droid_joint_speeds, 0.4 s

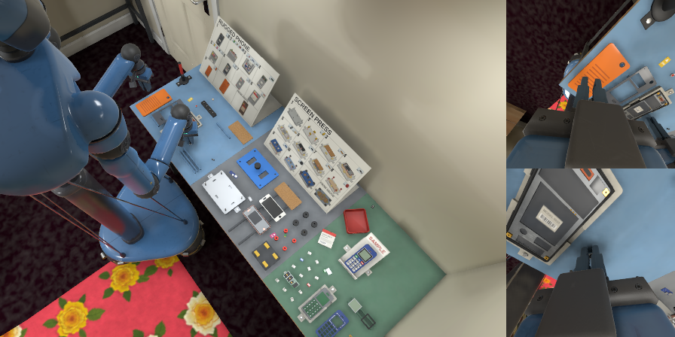R joints -32 -4 105 -1 -100 -24, 382 -40 18, -1 0 -100, 83 -55 0, 8. L joints 13 -12 125 0 -112 22, 366 275 90, 0 0 -100, 57 -82 0, 12. Torso joints 748. Base. Camera 147 -804 1407, 25 32 -92, 79 -61 0

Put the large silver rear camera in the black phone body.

[-0.01, 0.05, 0.13, 0.00, -0.18, -0.65, 0.91, 0.00, 0.00, 0.00, 0.00, 0.00, 0.00, 0.88, 0.000, 0.000, 0.000, 0.000]
